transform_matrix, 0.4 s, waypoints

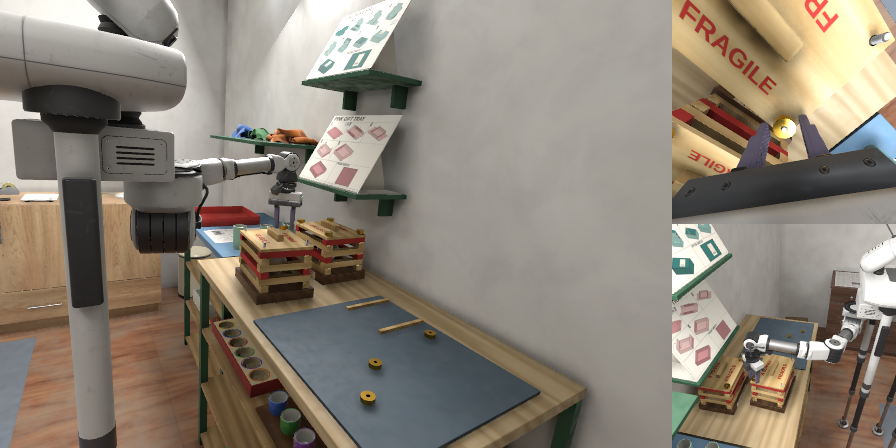R 698 414 185, 0 0 -100, -79 61 0, 41. Base. Camera 116 -753 490, 55 80 -21, 83 -55 9
matrix: -0.614 -0.789 0.001 0.698 -0.789 0.614 -0.004 0.414 0.003 -0.003 -1.000 0.185; gripper: 0.041
base: 0.000 0.000 0.000

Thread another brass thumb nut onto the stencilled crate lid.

matrix: -0.607 -0.795 0.000 0.698 -0.795 0.607 -0.004 0.410 0.003 -0.003 -1.000 0.206
